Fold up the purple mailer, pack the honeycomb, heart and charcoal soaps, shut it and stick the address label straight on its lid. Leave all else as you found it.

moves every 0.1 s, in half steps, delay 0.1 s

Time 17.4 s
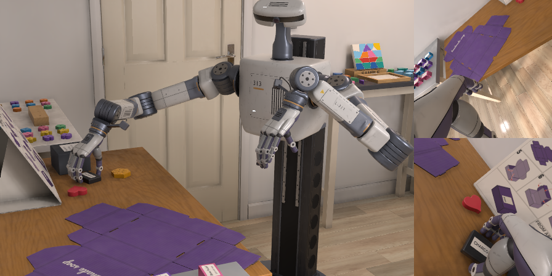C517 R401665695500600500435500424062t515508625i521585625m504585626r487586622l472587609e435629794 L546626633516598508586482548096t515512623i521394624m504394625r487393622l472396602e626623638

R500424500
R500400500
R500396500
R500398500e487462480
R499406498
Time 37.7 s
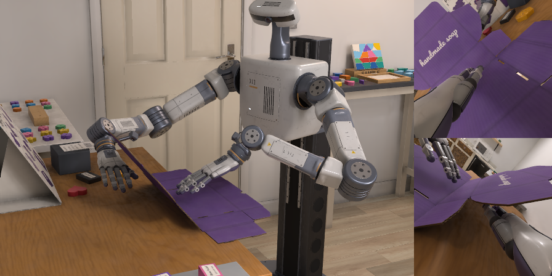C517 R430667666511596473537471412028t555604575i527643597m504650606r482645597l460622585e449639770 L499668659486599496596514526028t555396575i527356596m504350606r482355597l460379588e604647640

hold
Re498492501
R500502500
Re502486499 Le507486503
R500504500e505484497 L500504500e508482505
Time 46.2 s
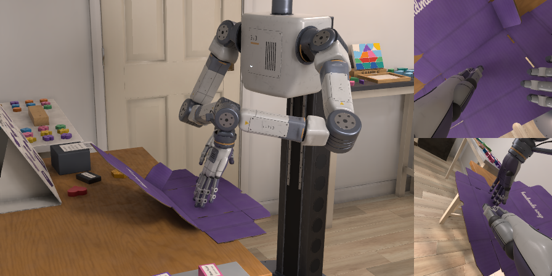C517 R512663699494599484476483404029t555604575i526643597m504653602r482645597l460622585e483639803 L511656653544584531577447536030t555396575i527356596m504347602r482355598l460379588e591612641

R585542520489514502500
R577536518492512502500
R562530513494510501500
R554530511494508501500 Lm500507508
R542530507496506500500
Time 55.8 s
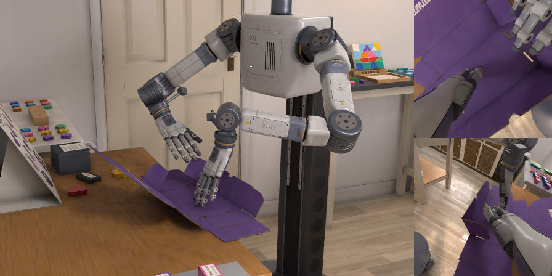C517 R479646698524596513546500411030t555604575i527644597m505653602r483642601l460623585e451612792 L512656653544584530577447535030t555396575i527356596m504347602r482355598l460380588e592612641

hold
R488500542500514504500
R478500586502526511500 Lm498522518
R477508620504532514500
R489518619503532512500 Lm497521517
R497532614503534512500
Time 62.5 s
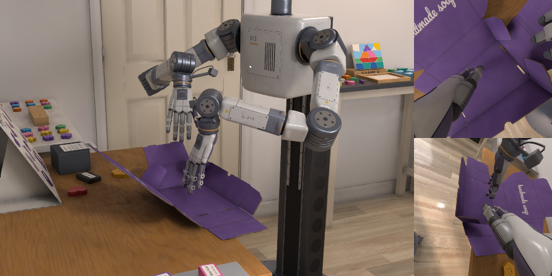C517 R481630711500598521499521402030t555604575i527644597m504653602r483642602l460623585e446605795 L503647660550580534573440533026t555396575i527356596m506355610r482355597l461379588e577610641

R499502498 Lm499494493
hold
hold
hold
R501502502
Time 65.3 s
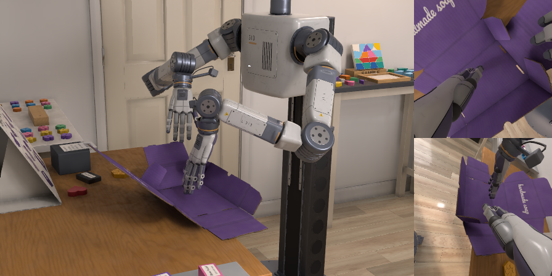C517 R481630711500598521498521402030t555604575i527644597m504653602r483642602l460623585e450606796 L502647660550580534573440533030t555396575i527356596m504347602r482355597l461379588e574621649

R505500490 L512500493 B500500493
hold
hold
hold
L500500500
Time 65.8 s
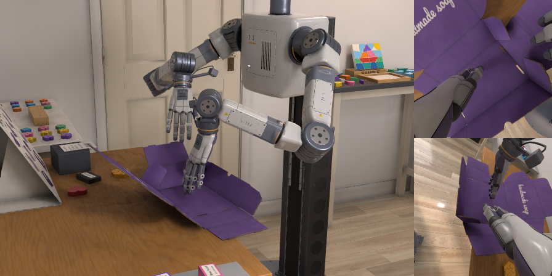C517 R481630711500598521498521402030t555604575i527644597m504653602r483642602l460623585e451606796 L502647660550580534573440533030t555396575i527356596m504347602r482355597l461379588e574621648

hold
L500500500500498500500
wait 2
L506496468498512508500e525476473
R501500497 L511494437497522518500e551452450
L517494412494528525500e568440442
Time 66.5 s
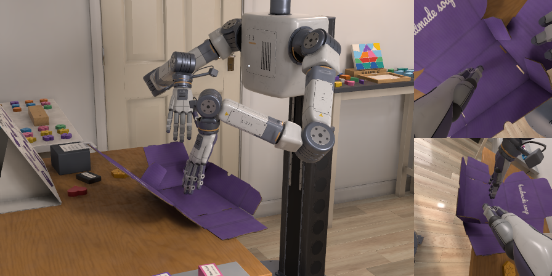C517 R481630711500598521498521402030t555604575i527644597m504653602r483642601l460623585e451606796 L503647659550580533574441532030t555396575i527356596m504347602r482355597l461379588e575620647

R504502491500502500500 L518498411497530525500e565454460
R513510468504512500500 L519500409495530526500
R525520438510526496500 L515502406495530526500
R535528415513534494500 L513506403494528525500e539490495
R534534411514536496500 L512508397496528524500e528492497
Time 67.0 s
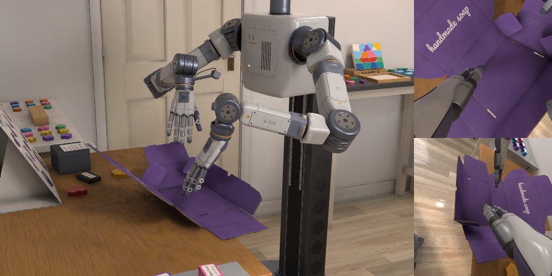C517 R483632705503597524491524403030t555604575i527644597m504653602r483642601l460623585e453607789 L506646637538591518591460513030t555396575i527356596m504347602r482355597l461379588e590610637

R530544418514536496500 L511510395496530524500e518492496
R523552430514536496500 L507510397494530525500
R517562443514534496500 L501512406495526522500
R511568453512534497500 L495514412494524520500
R508574460512536497500 L491518421496520517500
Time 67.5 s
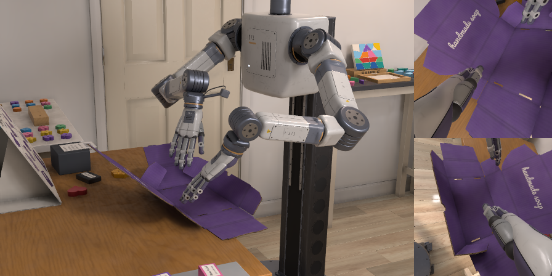C517 R490643687516593533464537414030t555604575i527644597m504653602r483642601l460623585e463610767 L508649611522597508597478491030t555396575i527356596m504347602r482355597l461379588e593608636

R504572465511534495500 L489520432495518515500
R501558476507522496500 L487522445497516514500
R501544490 L487522452496514512500
R501532502 L487524459496512509500
R504528507 L486524466498510508500
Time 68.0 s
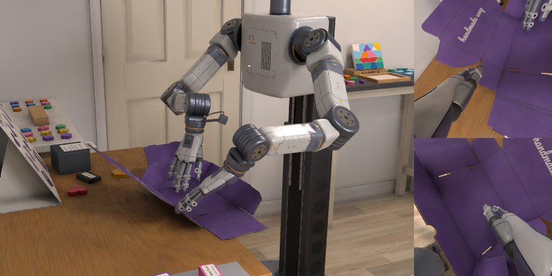C517 R492658680526589536448545427030t555604575i527644597m504653602r483642601l460623585e471614761 L505654595510599502597490477030t555396575i527356596m504347602r482355597l461379588e585607636

R505530509 L486528473498510508500
R504534510 L486532478498510508500
R501530506 L489538486497510507500
R499526506m502496505 L490538492497508507500
R498522504510500494500m503496505r499503496 L507532503500506504500
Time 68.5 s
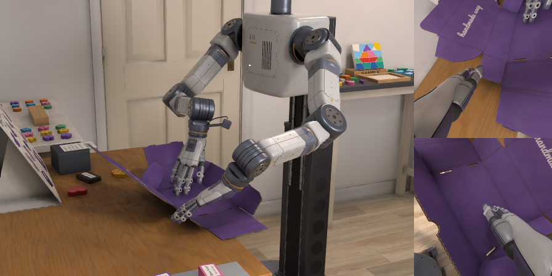C517 R493662681523592532446539425032t555604575i527644597m503657597r483642601l460623585e472617763 L502660589504600500595497469030t555396575i527356596m504347602r482355597l461379588e577607636

Rm503495506 L523522511502504503500
Rm503493508r499503495 L535516519501504502500
Rm503493509r499503495 L535512523501504502500
Rm503493509r499503494 L530504533
Rm503492510r499503494 L527494547501506497500i503504505
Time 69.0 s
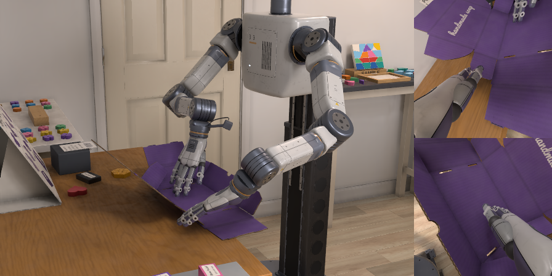C517 R493662681522593530446537425031t555604575i527644597m503657597r483643600l460623585e471617764 L507664592499600500594501466032t555396575i522352591m504347602r482355597l461379588e584610638

Rr500500499 L523486556501508497500i505504506
Rm503491510 L519484561500510496500i508505506
Rm504491511r501500500 L513486563500510496500i509505506
Rm504490511r500504495 L506484555i507503503
Rr499504494 L503492536i506502502
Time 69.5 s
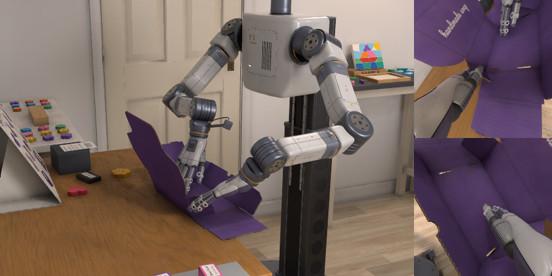C517 R493662681521593530445537425031t555604575i527644597m504656599r483641602l460623585e471617764 L512660605499600500593501462029t555396575i525358599m504347602r482355597l461379588e598612640

Rm503489511 Li506500500
Rm503490511r500503496 L497502499500502500500i504499499
Rm503489512r500499500 Li502498498
hold
Rm503488512r500503496 L498502497i501498498
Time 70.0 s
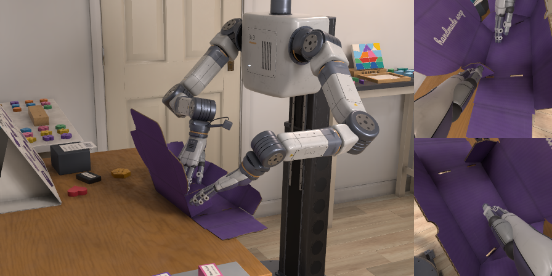C517 R493662681521593530445537425031t555604575i527644597m504655599r483641602l460623585e471617764 L513659610500600500592500461028t555396575i530359600m504347602r482355597l461379588e602612641

Rm503488513r499505493 Li500498498
Rm502488513r499506493 L496504493i500498498
Rm502487513r500504495 Li499498498
Rr500499500 L497506495i499498497
Rr500499500 L498504497i499498497
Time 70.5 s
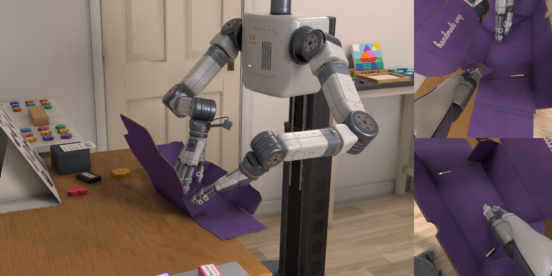C517 R493662681521593530445537425030t555604575i527644597m504655600r482643600l460623585e471617764 L513659609500600500592500461030t555396575i529357598m504347602r482355597l461379588e601612640

Rr500499500
Rm503487513r500505494 Li500498497
hold
Rm502486513r499506493 L496504505i500498496
Rr499504495 L491504524i501497495
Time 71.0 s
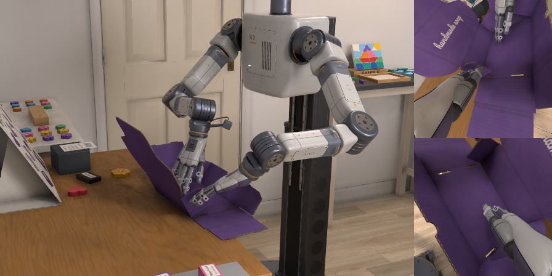C517 R493662680521593530445536425030t555604575i527644597m504654601r483641602l460623585e471617764 L513659609499600500592501461029t555396575i527358599m504347602r482355597l461379588e601612640

L485506544i501497495
Rm502486514r500499500 L477512554500502500500i502497494
Rm503485514 L469520552i500498497l500501500
Rr500503496 L462530545m502499499
L462532530501502497500m502499499
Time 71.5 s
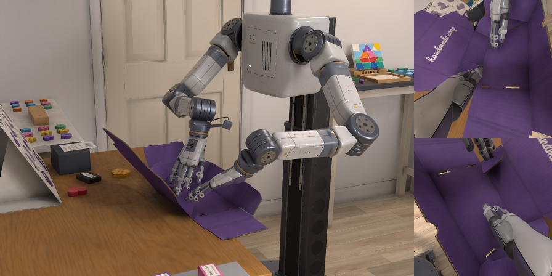C517 R493662680521593530445537425030t555604575i527644597m504654600r483640604l460623585e471617764 L509660619499600500592501460029t555396575i527357598m503347602r482355597l461379588e602615643

Rm502485515 L476522515l499496495
Rm502484515 L493500504
Rm502485515 L516464499500500500500
L531432500
L538414500
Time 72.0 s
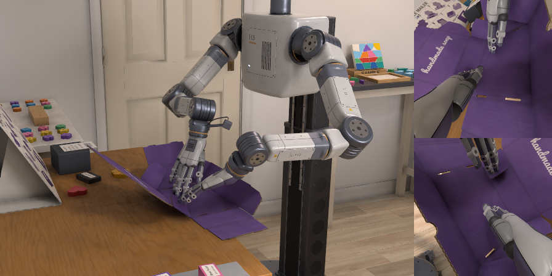C517 R493662680521593530445536425030t555604575i527644597m504654601r483641602l460623585e471617764 L505662624500600500591500459029t555396575i526358599m505346602r482355597l461380589e600616643

L546420502m499500500
Rm502484515 L570452506502498499500e579452491
L592484509
L606506508502498499500
L606514505500498500500
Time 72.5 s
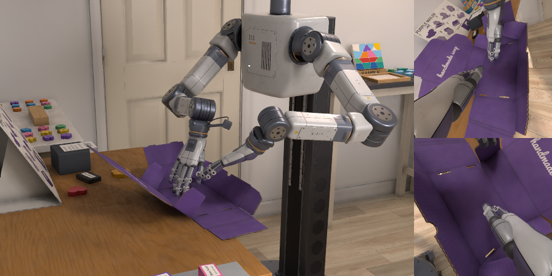C517 R493662680521593529445536425030t555604575i527644597m504654602r483641602l460623585e471617764 L521647625500600500592500460029t555396575i526358599m504346602r482355597l461380588e617605641

L604518504e596456537
L602518505502498499500e585478551
L600518509
L594520512501498497500
L583520513
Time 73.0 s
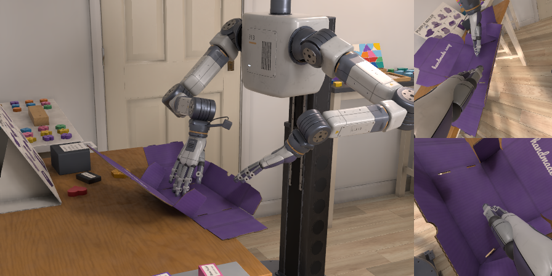C517 R493662680521593530445536425030t555604575i527644597m504654602r483641602l460623585e471617764 L546649628499600500592501462029t555396575i526358599m504346602r482355597l461380588e640597651

L571522513
Rm503484515 L557526512
L542530512
L530536510502498499500
Rm502483515 L518540506
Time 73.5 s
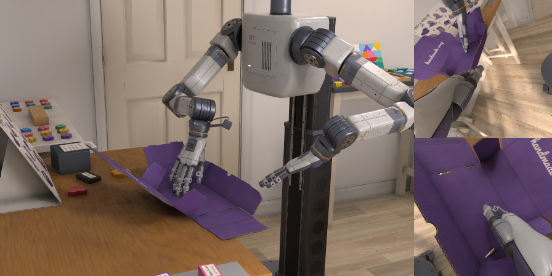C517 R493662680521593530445536425030t555604575i527644597m504654602r483642602l460623585e471617764 L563654631500600500593500462029t555396575i526358599m504346602r482355597l461380588e650601666

L504546502
L492552498
L476558496
L468556494
L475536494
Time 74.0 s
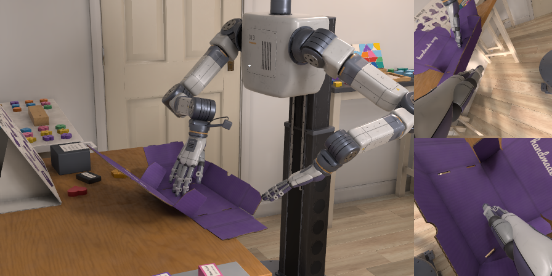C517 R492662680521593529445536425030t555604575i527644597m504653602r483642602l460623585e471617764 L564666632500600500593500463029t555396575i526358599m504346602r482355597l461380588e649605668

hold
L498502497
hold
hold
Rm502484515
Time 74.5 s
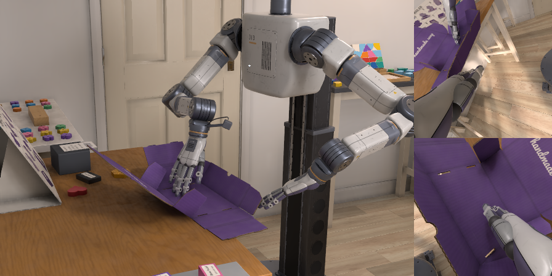C517 R493662680521593529445536425030t555604575i527644597m504653602r483642602l460623585e471617764 L561670632500600500593500463029t555396575i526358599m504346602r482355597l461380588e646607666

hold
L497502499
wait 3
L482486474500506500500
L463472452500512500500
L446466439500520500500
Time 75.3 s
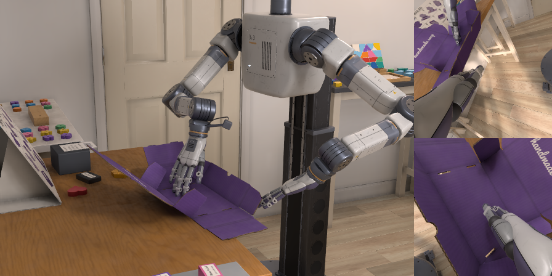C517 R493662680521593530445536425030t555604575i527644597m504654601r483642602l460623585e471617764 L559668630500600500592500461029t555396575i526358599m504346602r482355597l461380588e645607665

L441470447500524500500r500499499
L437472454502526499500
L435476463505526497500r499499498
L437482470507526496500r498498497
L438486479510526494500r499500499
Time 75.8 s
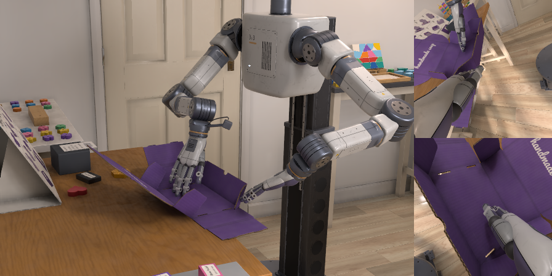C517 R493662680521593530445536425030t555604575i527644597m504654602r483642602l460623585e471617764 L545661619502600502582500443028t555396575i526358599m505348603r483355597l461380588e630605648

L439492493511526491500r500501501
L441496503511526491500
L446502515510526489500m498498497
L453506519510524489500m499497497
L461510524510524489500m499498498
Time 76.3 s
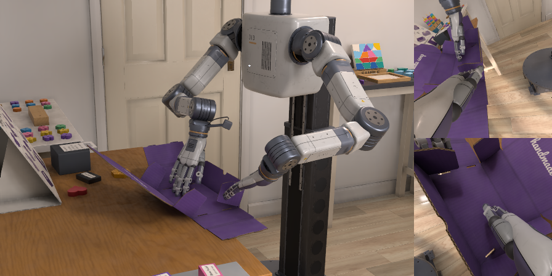C517 R493662680521593530445536425030t555604575i527644597m504653602r483642602l460623585e471617764 L533660619510599509567500426029t555396575i526358599m504347602r482355598l461379588e609609640

L467514527509524488500i501498497m500500501
L477522535509524485500i501498496
L485528540509520485500i501497496m501501501
Rm503483516 L492522529506512491500i501497495m501499499
L496506509i501497494m500499499
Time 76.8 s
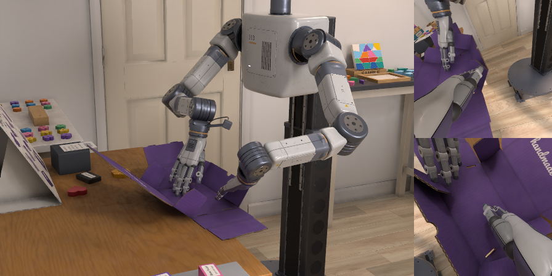C517 R493662680521593530445536425030t555604575i527644597m504653602r483642601l460623585e471617764 L527664628523596514552500415029t555396575i526359600m504346602r482355598l461379588e594613640

L490468487i501497494m500501500
Rm502483515 L482432474i501497494
Rr500503496 L475410466i501497494e479452466
L480412463i501498495e485438460
L506440445496492500500i500500499e511438465
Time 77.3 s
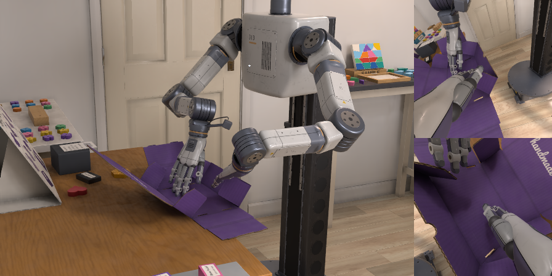C517 R492662680521593529445536425029t555604575i527644597m505653602r483642601l460623585e471617764 L524651624523596514551500414029t555396575i527357598m504347602r482355598l461379588e591609637

L537476426492482502500i500501500e536456478
L565508415489476505500
L581526418490474506500
Rm502484515 L587538423488474507500
L589546427487472506500
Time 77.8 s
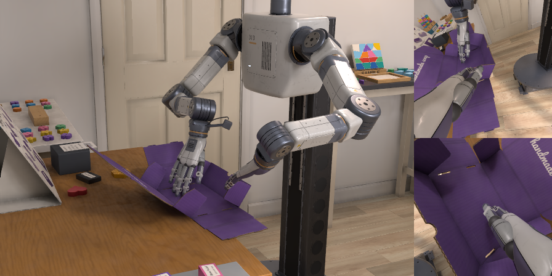C517 R492662680521593529445536425029t555604575i527644597m504653602r483642601l460623585e471617764 L536648607518598511565496424029t555396575i527357596m504347602r482355598l461379588e600599632

L585552432485472507500
Rm502484515 L581554436487474506500
L569552444487476506500
Rm502484515 L558548453489478505500
L545546463490482504500
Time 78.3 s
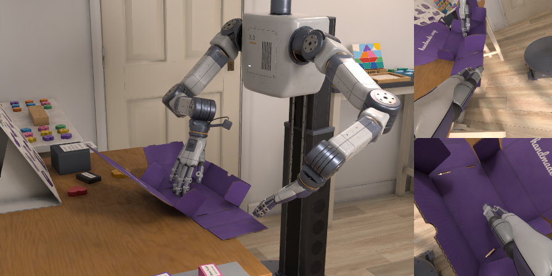C517 R493662680521593530445536425030t555604575i527644597m504654602r483642601l460623585e471617764 L556660592511599503580493441029t555396575i527357596m504347602r482355598l461379588e615595635

L536542471492484502500
L526542482492486502500
L519542493494488501500
L511542510495490503500
L502538522495490503500
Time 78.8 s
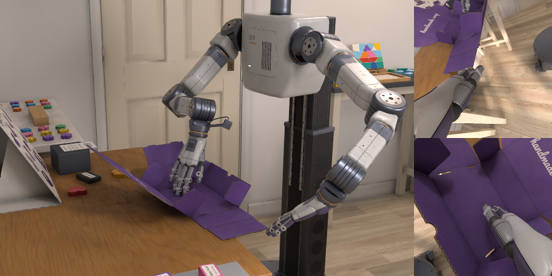C517 R493662680521593530445536425030t555604575i527644597m504654602r483642601l460623585e471617764 L563670587509600498587491452029t555396575i527357596m504347602r482355598l461379588e620596637

L491528527
Rm502483514 L480512524
L473504521
L475504520
Rm502482516 L482502513m500501502
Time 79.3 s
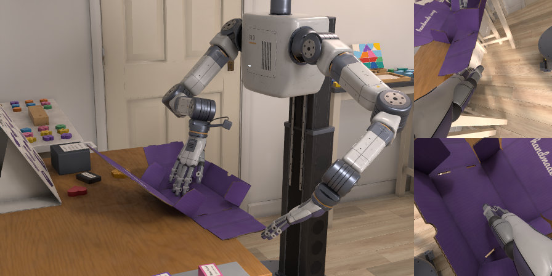C517 R492662680521593530445536425029t555604575i527644597m504653601r483642601l460623585e471617764 L560674594508600496589491455029t555396575i527357596m504348603r482355598l461379588e624597640

hold
Rm503482516 Lm503497497
Lm504496495
Lm504495495
L491486501499508498500m505494494
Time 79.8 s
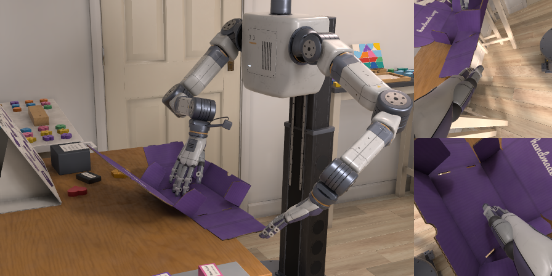C517 R493662680521593530445536425030t555604575i527644597m504653601r483642601l460623585e471617764 L559674594507600496589492456027t555396575i527357596m502352608r482355598l461379588e625597640

L481450495499520498500m505493493
Rm503482517 L468422494500532500500m506492490
Rm504482517 L456412501502540499500m506491489
Rm504483516 L448424511501544497500m504493491
L444430516499544498500m501499498
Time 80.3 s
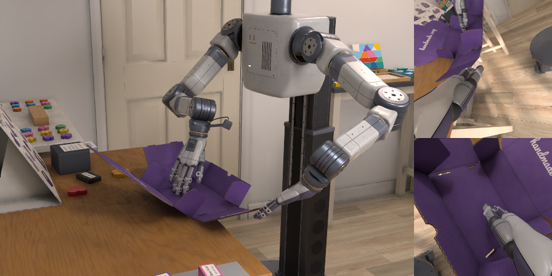C517 R492662680521593529445536425030t555604575i527644597m505653602r483642601l460623585e471617764 L554660594506600495579492439030t555396575i527357596m507346602r482355598l461379588e621594637

L441442522500542500500m500497495l500501500
Rm503484515 L441448527502540499500m499497495
L441454534502536499500l500501500
L441456546502530499500m499497496l499496495
Rm503484514 L444464558503518501500m498499499
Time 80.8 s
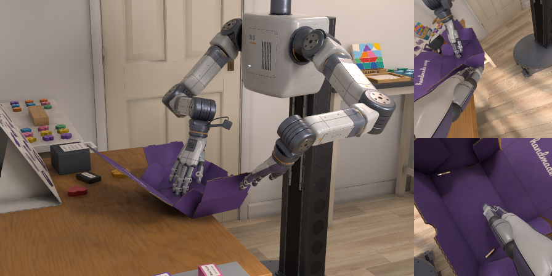C517 R492662680521593529445536425030t555604575i527644597m505653603r483642601l460623585e471617764 L540646601505600492554491416031t555396575i527357596m506344598r482355598l461382591e610595633

Rm503485514 L447476570504508502500
L451496577510502505500m498500500
L453518580518500510500m499499498
L462510561520500509500m499499498
L477476531m500499498
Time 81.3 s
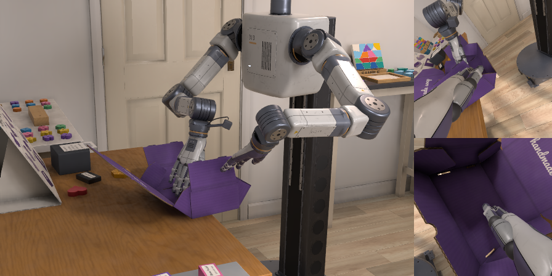C517 R492662680521593530445536425030t555604575i527644597m505654602r483642601l460623585e471617764 L528643619500600499549499413031t555396575i527357596m504345599r482355598l461380588e606599634

Rm503485514 L487444510m500500501
L492430502
L476446496498500504500m500501502
L447474483491500512500m500501502
Rm502485514 L423498474486500520500m500502502
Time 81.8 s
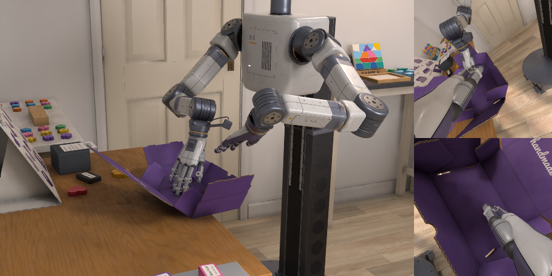C517 R493662680521593530445536425030t555604575i527644597m505654602r483642601l460623585e471617764 L523630622497600501549502413030t555396575i527357596m504345600r482355598l461380588e605598633

L414508471486500523500
L412510472484500524500
L413510473484498524500
Rm502485513 L430508477485498518500
L461504486
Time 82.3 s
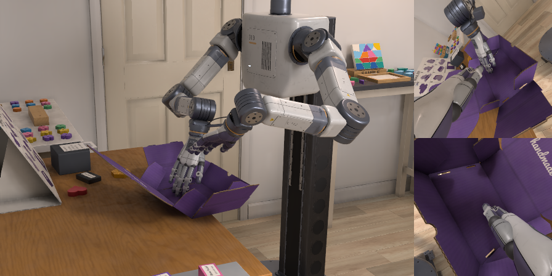C517 R493662680521593529445536425030t555604575i527644597m504653602r483642601l460623585e471617764 L503631615478597489549501413030t555396575i527357596m504347602r482355598l461379588e592602633

L487502494
Rm502484514
hold
Rm503483515
hold
Lt504502500i499501502l500501500
Lt519519511i498509511m500506507r501502502
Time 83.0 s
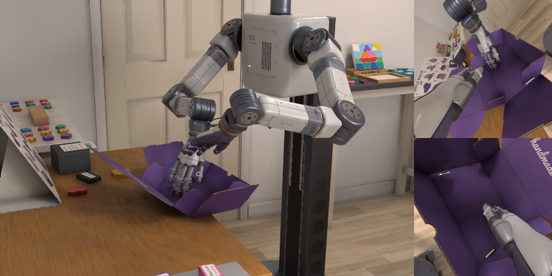C517 R492662680521593529445536425030t555604575i527644597m504653602r483642601l460623585e471617764 L500631614476596486549500413030t555396575i527357596m504347602r482355598l461379588e589603633

Rm502483516 Lt521547530i496518518m500520516r502511510l501500500
Lt499575543i496527520m500531519r503520516l505503504
Lt456588539i496526516m500536515r504526517l508509508
Rm503484515 Lt446569520m500525508r503519511l509512510
Lt459535505i499510505m500514503r502515506
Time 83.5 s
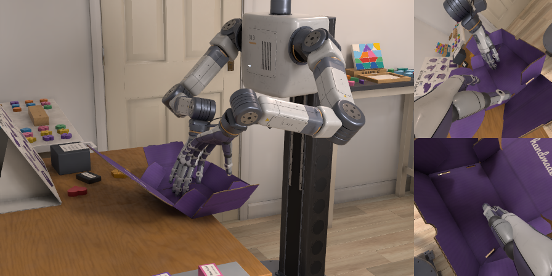C517 R492662680521593529445536425030t555604575i527644597m504653602r483642601l460623585e471617764 L500631615476596486549500413075t561472621i522384620m504380622r486376614l466386595e589603633

Lt483518497r501510504
Rr500499500 Lt490508498l501502502
Ll501500501
Rr499503496 Lt496498501i500503501m500503500r500504500l501502501
L494506499t499489501i500515501m500512500r500512500l501509505
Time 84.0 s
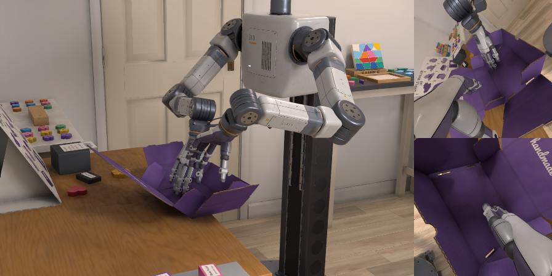C517 R492662680521593530445536425030t555604575i527644597m504653602r483639604l460623585e471617764 L500631615476596486549500413096t516512623i521394624m504393625r488393621l472395602e589603633

L492508502t500488501i500515501r500512500l500510505
Rr500504495 L490512506t500488501i500511500m500511500r500512500l500511504
L490512506i500510500m500512500r500512500l500511503
L490512506i500511500m500512500r500512500l500512501
L490510506t500498498i500510500m500512500r500512500l500512500
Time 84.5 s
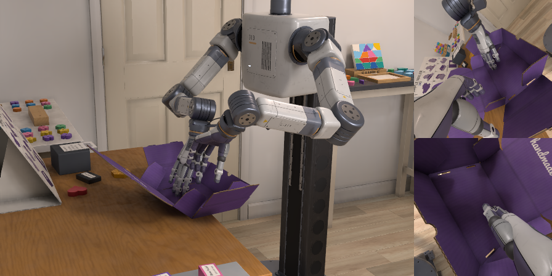C517 R492662680521593529445536425030t555604575i527644597m504653602r483642602l460623585e471617764 L499633616476596486549500413070t515496626i521413626m504410626r488411621l473412609e589604634

L490510506t500493499i500511500m500512500r500512500l500511500
L490510506t500490500i500505500m500512500r500511500l500505500
L489512505t500489500i500506500m500505500r500505500l500504500
L490512506502500499500t500489500i500504500m500504500r500503500
L490512506t500499500i500502500
